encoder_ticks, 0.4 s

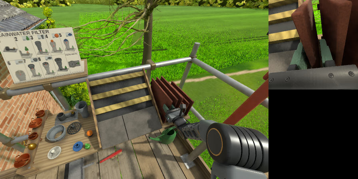R joints -39 46 107 -35 -67 15, 456 455 170, 32 95 -1, 95 -32 0, 30. Torso joints 493. Base. Head 52 42. Camera -8 232 736, 46 58 -67, 78 -62 0
1599,2575,3262,1648,1286,2222,30,493,0,0,2048,2634,2522

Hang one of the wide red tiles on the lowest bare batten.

1565,2626,3148,1667,1351,2246,30,493,0,0,2047,2634,2522
